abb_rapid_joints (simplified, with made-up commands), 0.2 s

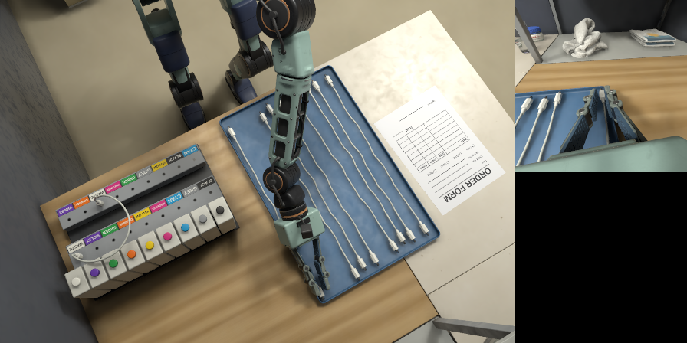R joints -15 96 -40 56 1 -29 -150, 868 -76 31, 90 -8 -44, 3 -97 24, 16. Torso joints 391. Base. Camera 827 -224 1160, -23 12 -96, 45 89 0
MoveAbsJ [-14.5,96.0,-40.5,56.2,0.9,-28.8,-149.9], v10, fine, tool0;
g_MoveTo 16.1;
Set_torso [390.8];
Set_base [0.0,0.0,0.0];

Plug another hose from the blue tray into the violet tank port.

MoveAbsJ [-14.7,95.5,-40.1,56.9,0.2,-28.8,-149.5], v20, fine, tool0;
g_MoveTo 16.0;
Set_base [0.0,0.1,0.0];
